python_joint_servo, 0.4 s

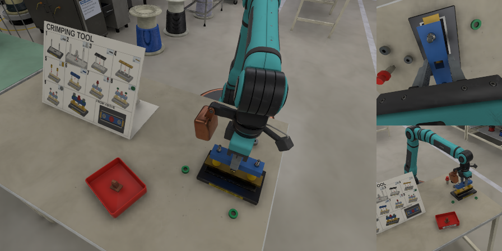R joints -16 10 88 0 82 103, 738 191 96, 0 0 -100, 100 5 0, 35. Base. Camera 1091 219 564, -61 -31 -73, -48 88 3
arm.servo_j([-0.273, 0.180, 1.535, 0.004, 1.426, 1.796])
arm.gripper.move(0.035)
base.move(0.000, 0.000, 0.000)

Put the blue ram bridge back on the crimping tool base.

arm.servo_j([-0.273, 0.180, 1.538, 0.003, 1.422, 1.796])
arm.gripper.move(0.048)
